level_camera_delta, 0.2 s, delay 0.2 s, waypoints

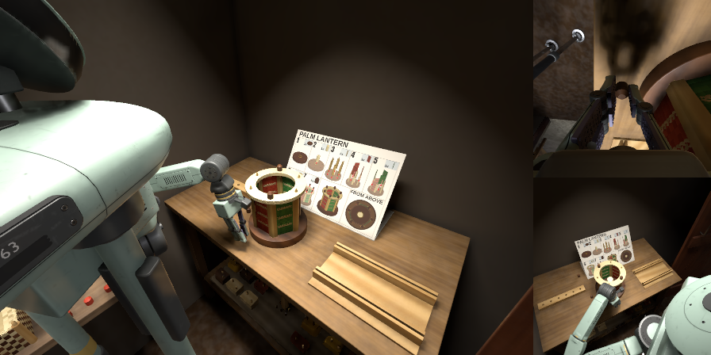R -120 574 590, 22 97 -14, 53 0 85, 17. Base. Camera 631, -3 52 85, 100 7 0

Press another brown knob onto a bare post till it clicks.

R500400500500501500483 B500500500
